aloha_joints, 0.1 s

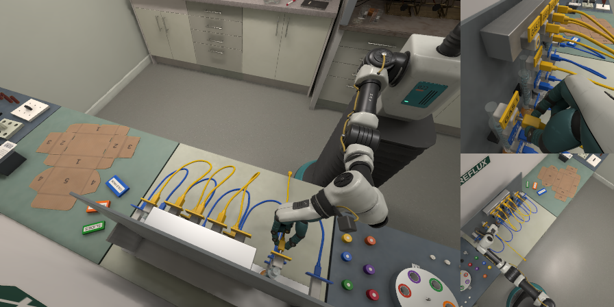R joints 74 2 42 -36 -80 96, 749 -352 1091, 57 1 -82, 1 -100 -1, 3, tips 16 33 124, 16 59 125, 7 45 63, -10 43 55, -22 42 51. Torso joints 313. Base. Camera 902 -415 1679, -52 -24 -82, -37 93 -4
[1.295, 0.028, 0.735, -0.627, -1.392, 1.675, 0.04, 0.016, 0.033, 0.124, 0.016, 0.059, 0.125, 0.007, 0.045, 0.063, -0.010, 0.043, 0.055, -0.022, 0.042, 0.051, 0.313, 0.000, 0.000, 0.000]

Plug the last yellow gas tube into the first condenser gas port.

[1.300, 0.028, 0.724, -0.627, -1.386, 1.679, 0.00, 0.019, 0.055, 0.115, 0.020, 0.037, 0.115, 0.007, 0.045, 0.063, -0.011, 0.043, 0.056, -0.022, 0.042, 0.051, 0.313, 0.000, 0.000, 0.000]
